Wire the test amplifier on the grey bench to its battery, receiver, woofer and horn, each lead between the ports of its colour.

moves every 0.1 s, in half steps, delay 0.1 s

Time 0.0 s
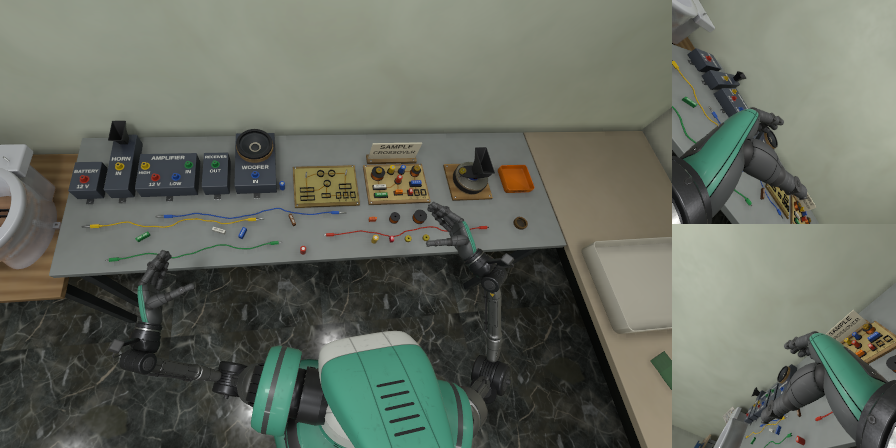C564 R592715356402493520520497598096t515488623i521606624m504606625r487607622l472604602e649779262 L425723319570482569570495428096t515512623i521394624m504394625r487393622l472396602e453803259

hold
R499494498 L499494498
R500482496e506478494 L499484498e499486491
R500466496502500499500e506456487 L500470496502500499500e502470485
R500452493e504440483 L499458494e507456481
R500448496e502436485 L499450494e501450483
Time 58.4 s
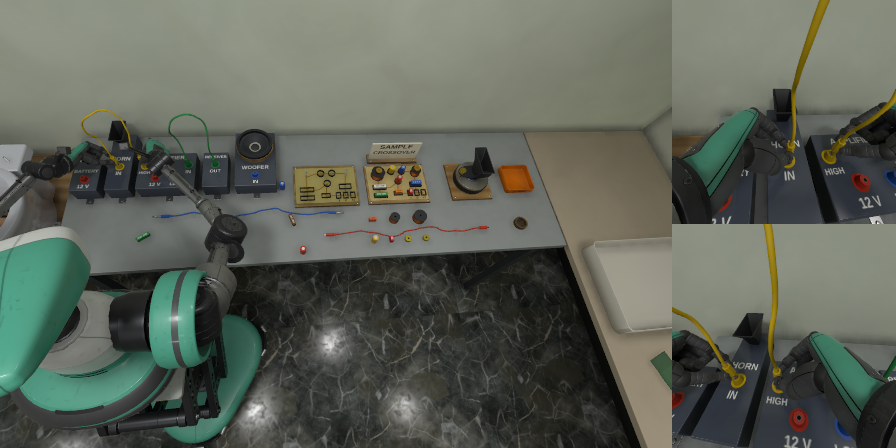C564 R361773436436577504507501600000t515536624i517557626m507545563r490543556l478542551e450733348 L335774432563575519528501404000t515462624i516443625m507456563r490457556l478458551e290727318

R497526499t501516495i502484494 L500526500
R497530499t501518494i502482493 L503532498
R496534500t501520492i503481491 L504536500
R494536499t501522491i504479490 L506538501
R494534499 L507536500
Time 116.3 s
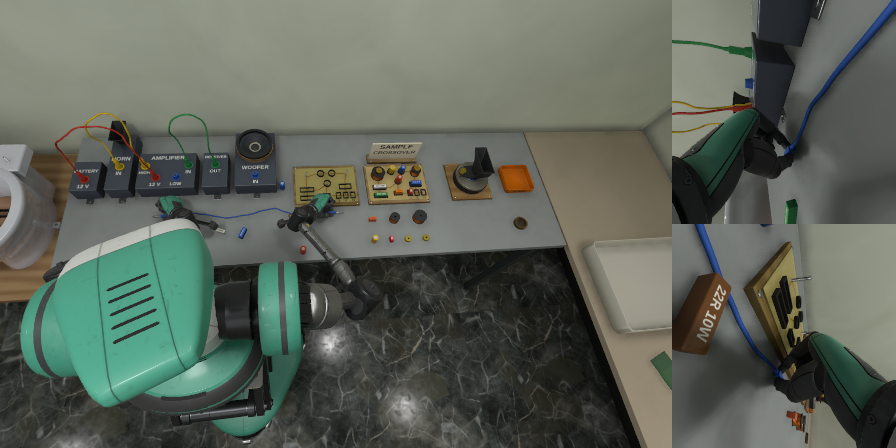C564 R528797405567574504500495600001t515534624i516555625m507545562r490542556l478541551e546746311 L382797393433574495514505401000t513465624i516445625m506456567r490460559l479461554e352746317

hold
Lt504484495m500500497l500499499
R500498500 L500502500
R498486501499500494500 L500498500497500502500m500499498r499499499l500499499
R498468501497500488500 L502492499495500503500
R495438503496500479500 L503482501493500504500
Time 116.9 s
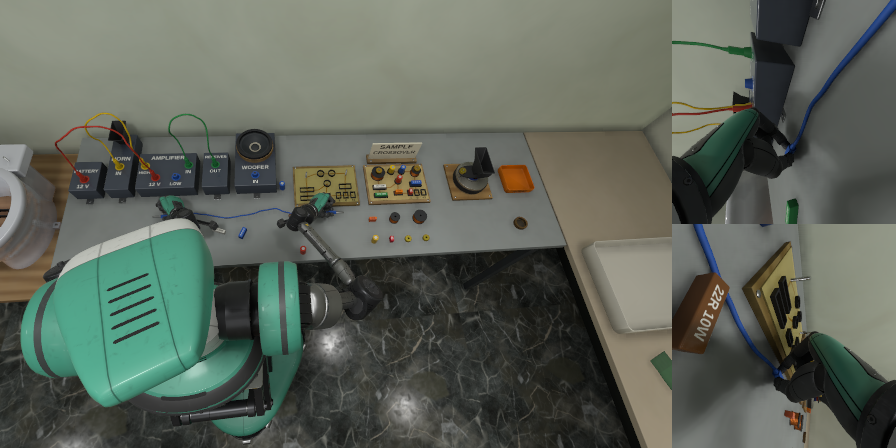C564 R528794405570571503500496600001t515534624i516555625m507545562r490542556l478541551e545746311 L382797393432573493514504401000t514465624i516445625m506455563r490458557l478459551e352746318

R490412504498500471500 L504474502493500504500i503516494r500498499
R486394504504498465500e497488533 L504474502495500503500
R483390503508496464500e501486532 L504476502
R483388503511496465500e500484531 L502478503
R482390504512494467500 L503480505499500498500
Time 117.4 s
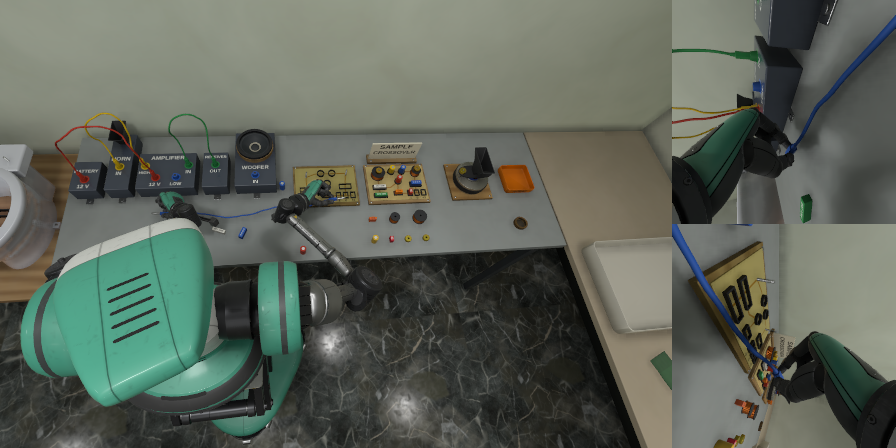C564 R526771406586551507496493600001t515534624i516555625m507545562r490542556l478541551e545743317 L382791393431572491513500401000t515465624i518445626m506455563r490457556l478459551e353745320

R482388504514494466500 L505480504500498496500
R479390504513492468500 L509482504500498493500
R477390505514492470500 L512482504501500490500
R477390505515490472500 L515482505502500487500
R474392504515488472500 L515484505502500485500
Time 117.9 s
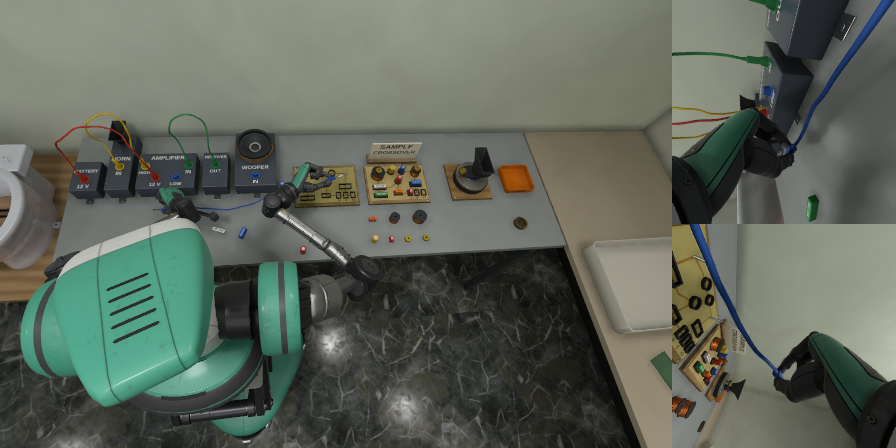C564 R520738407596522519485482597001t515534624i516555625m507545562r490542556l478541551e545738325 L385786395436576491514500401000t515465624i518445626m506455563r490457556l478459551e353744321

R473392505515486474500e507472526 L518484506505498481500
R471392506516486476500e505472527 L520486506505498478500
R471392506514484477500e504472526 L523488507504500476500
R468392506514484477500e503474524 L525488506503500475500e494498499
R467392504515482479500e503472524 L526486508505500474500
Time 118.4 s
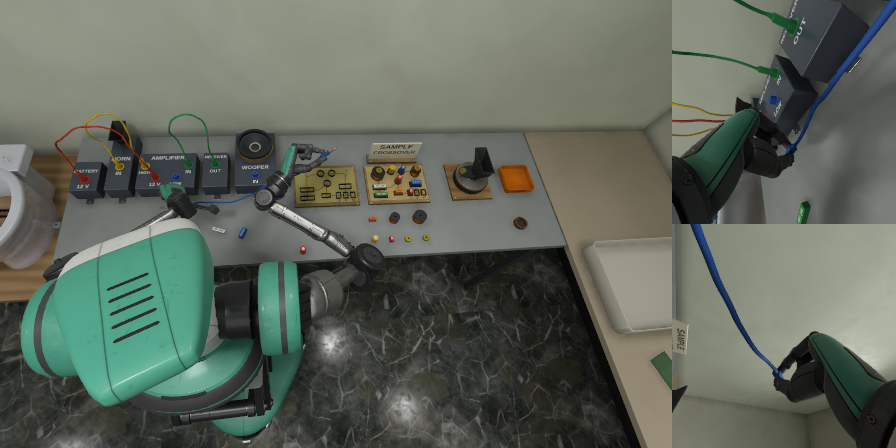C564 R513712409595500531470476592001t515534624i516555625m507545562r490542556l478541551e546733331 L391784396450587493515500401000t515465624i518445626m506455563r490457556l478459551e352744320

R465392505516482481500e502472522 L529486508505498471500t504483494
R465394505515482482500e499472524 L530488507504498469500
R463392504515482482500 L535488507505500466500
R459396506515482482500 L539490506505500466500
R457398506514482484500 L542490507506500464500
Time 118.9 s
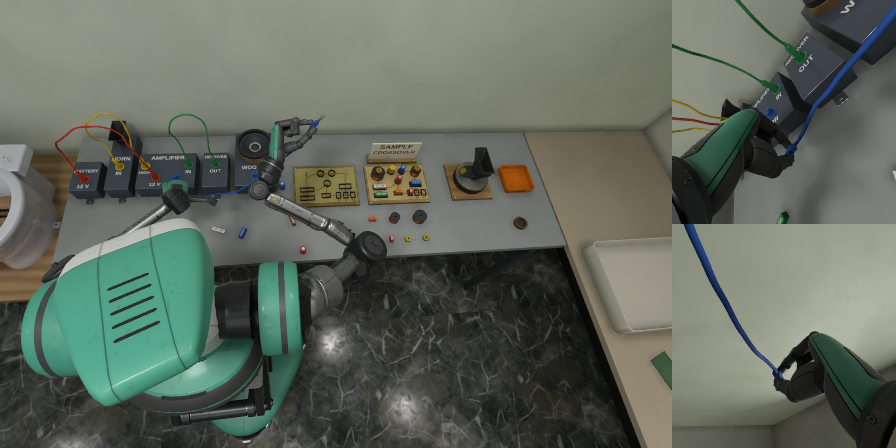C564 R502681411587478545450470581001t515534624i516555625m507545562r490542556l478541551e545725339 L401781398479598497516500401000t515465624i518445626m506455563r490457556l478459551e352746318

R455404504510482486500 L545492508506498461500
R456412501510484489500e484472531 L547494508508498460500
R456420501509484492500 L549494507508500460500
R458426500507486493500 L546494507508500460500
R458430500507486496500 L544496506508498460500
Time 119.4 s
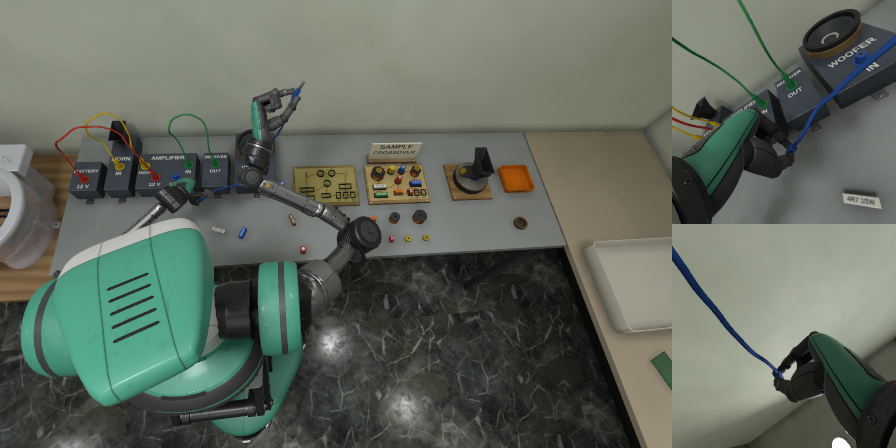C564 R492660412578467553438469572001t515534624i516555625m507545562r490542556l478541551e541720346 L413779400510599502516500401000t515465624i518445626m506455563r490457556l478459551e353748315

R460436499506488499500t504517494i503484494r500501499l500501500 L541496505506498461500
R462444500504490502500 L536496506506500461500
R464452499501494506500 L528496504508500460500e495510473
R466460498499496510500 L522498501508498460500
R469472496498500515500 L513498499508498460500
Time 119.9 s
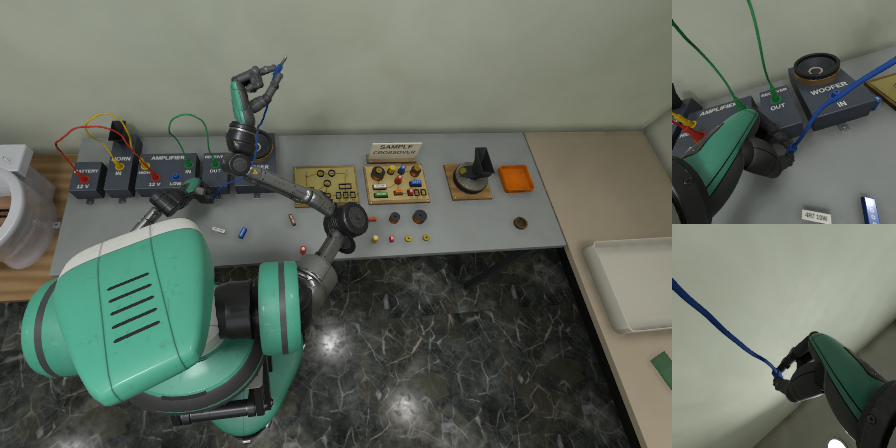C564 R481645412574468558433465566001t516535624i517555626m507545562r490543556l478542551e529714356 L424778402547588508518500402000t515465624i518445626m506455563r490457556l478459551e353753307

R474484495495502522500 L508500498508500460500
R477496493492506529500 L500500496507500463500t505484494
R481506493489508532500e439488523 L490498495507500465500
R487518494488508533500 L481496493505500471500
R491528494487506536500 L477496493504500479500
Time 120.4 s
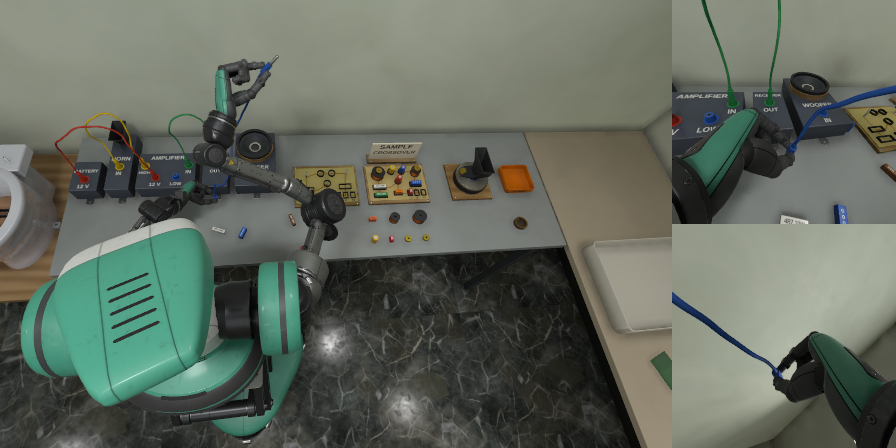C564 R476645411582489557445456571001t516535624i517555626m507545562r490543556l478542551e516712361 L425777401571570513518500402000t516465624i518445626m506455563r490457556l478459551e351754299

R499534494485506537500 L474494492503498486500
R503540493485506537500 L472494493502498492500
R504542495484506536500 L470494493501500494500
R505544497483504537500e457524496 L468494494
R507546496484504538500 L467494492
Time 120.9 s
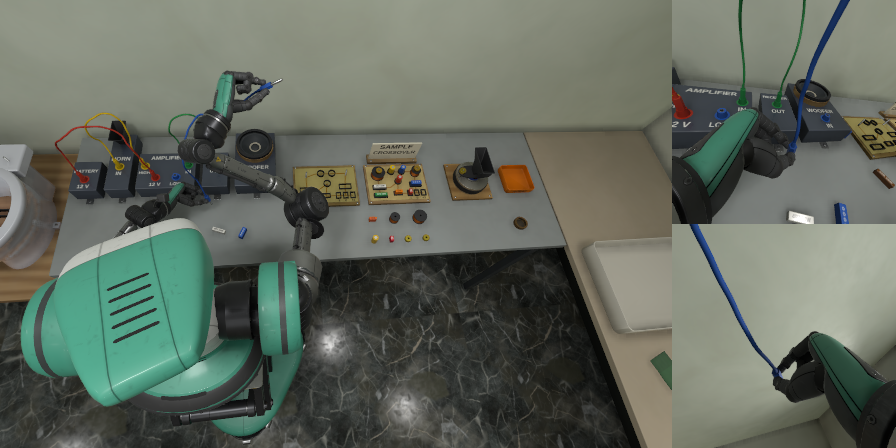C564 R476657409582526551465451580001t516535624i517555626m507545562r490543556l478542551e502715363 L417775400577562514519500402000t517465624i518444626m506455563r490457556l478459551e343751293

R510550496484506538500 L467492492
R510550496484506536500 L467494492
R510550496484504536500e465532489 L468492494
R507556496483502537500e447546479 L468492494499500503500
R506560494483500537500e437552471 L467492492
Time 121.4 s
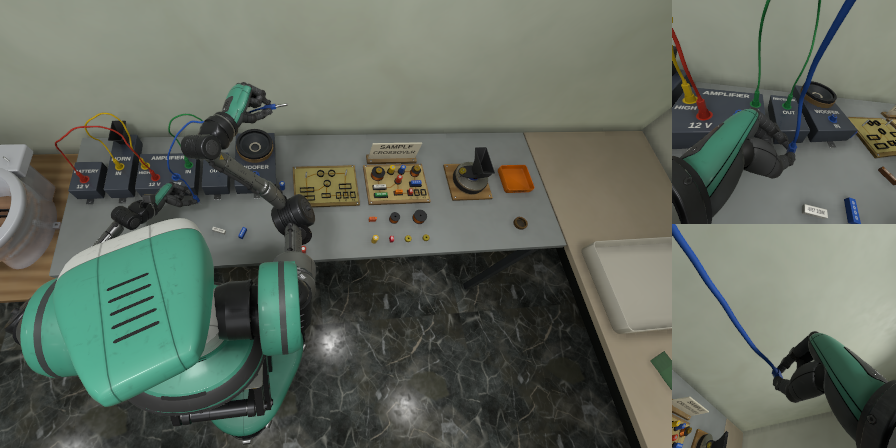C564 R478672408569559542484455588001t516535624i517555626m507545562r490543556l478542551e493724359 L409774398577563514519500402000t517465624i518444626m506455563r490457556l478459551e337746290

R506560494484500536500e441550466 L467492492
R506564494484500536500e448546466 L470492493t502484495i501517493
R505566497483500537500e455542465 L471490495
R503570498483498537500e462538462 L471490495499500503500
R502572496484496536500e471538461 L472490493
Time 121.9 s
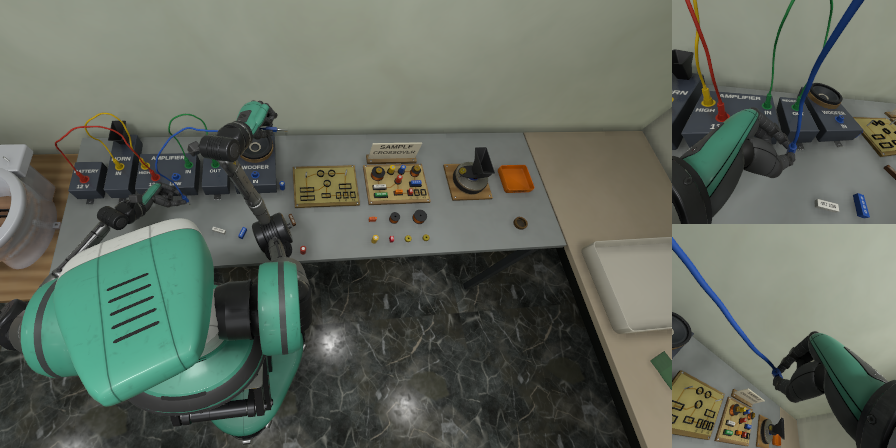C564 R478690407545583532496466594001t516535624i517555626m507545562r490543556l478542551e480735350 L400771396576563515519500402000t517465624i518445626m506455563r490457556l478459551e332740288

R501574494484496536500e481540462 L474490492
R501576494484496536500e492538465 L474490492
R500576496484494536500e502538466 L475488494501500502500
R498580497484494536500e514540466 L478490495499500503500
R498578497485494537500e523540465 L480490494
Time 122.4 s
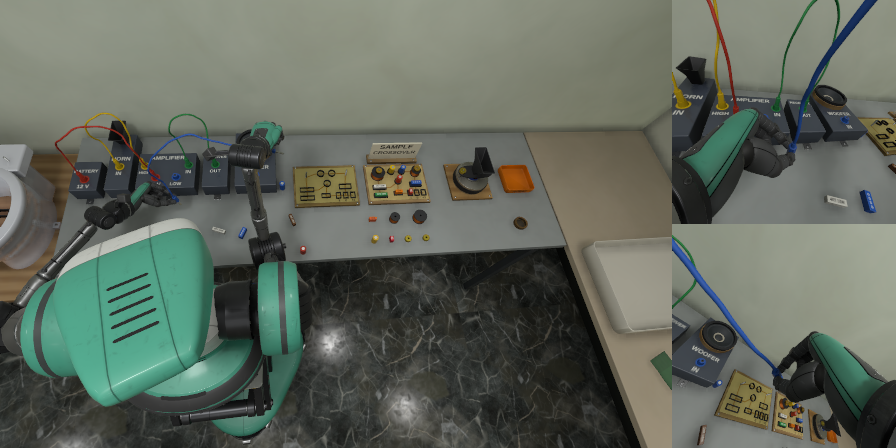C564 R477711405515597521500479598001t516535624i517555626m507545562r490543556l478542551e479746341 L394769395575565515519500402000t516465624i518445626m506455563r490457556l478459551e327735286

R498576497485494537500e531540462 L481488495
R494576494485492537500e530540458 L483490496
R492576495486492539500e530540453 L488490496499500503500
R488576496488492538500e531540448 L490490495
R486572497491492539500e532536445 L493490497
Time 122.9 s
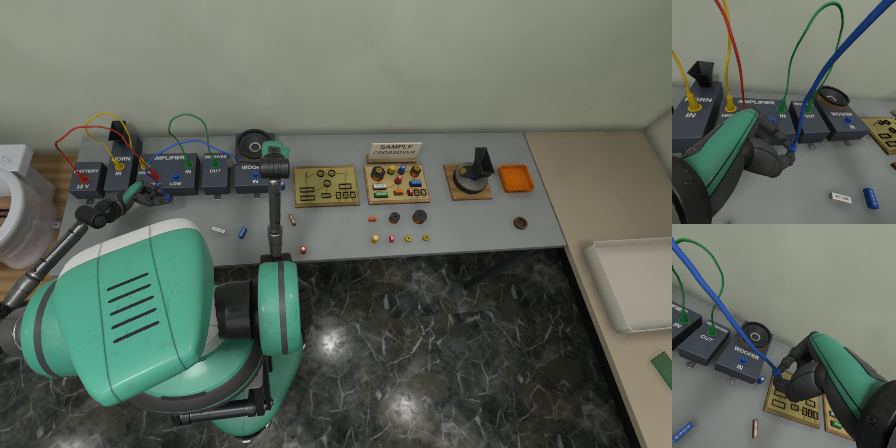C564 R473731404481598509499491600001t516535624i517555626m507545562r490543556l478542551e486756329 L390767393574566514519500402000t516465624i518445626m506455563r490457556l478459551e325731284

R485570495491492539500e533534442 L496490498
R482570494491492539500e533530442 L502490499
R478568495492492540500e533528440 L503490498
R478568495492492540500e534524441 L506490499501500502500
R478566495494492539500e537518442 L506490499
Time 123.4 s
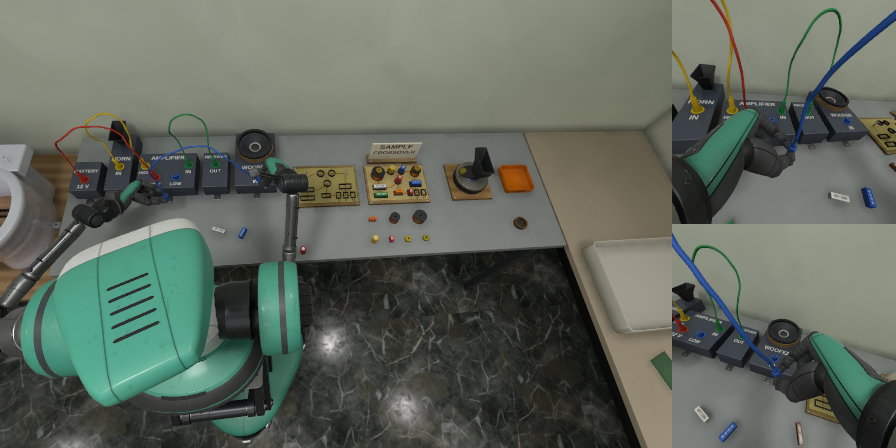C564 R467748402448585499494497600001t516535624i517556626m507545562r490543556l478542551e495763315 L390764393574566514519500402000t516465624i518445626m506455563r490457556l478459551e324730284

R478566495493492537500e538514444 L506492499
R478562495494494536500e536510452 L506492499498500501500
R482550494495496529500e527508464 L504494500
R489534497497496518500e517504478 L504494500e497496502
R494516499499498510500e507500489 Le497494502
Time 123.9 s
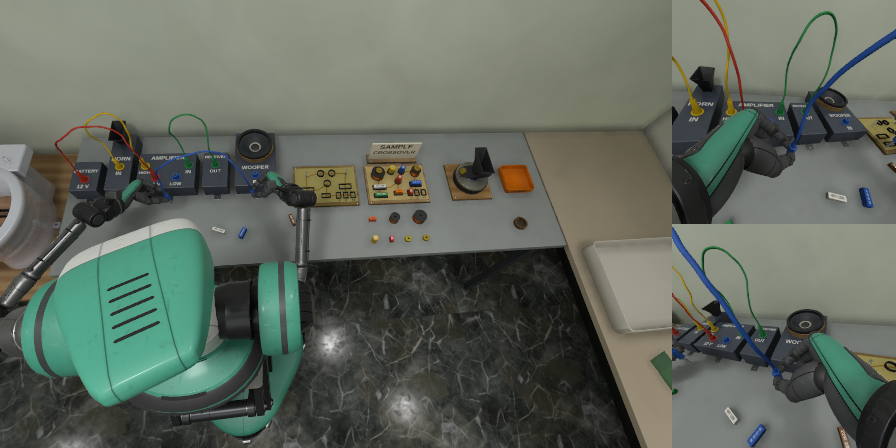C564 R462762401427568492489500599001t516535624i517556626m507545562r490543556l478542551e503766304 L391763393573567514519500402000t516465624i518445626m506455563r490457556l478459551e324730285

R497504499
hold
hold
hold
hold
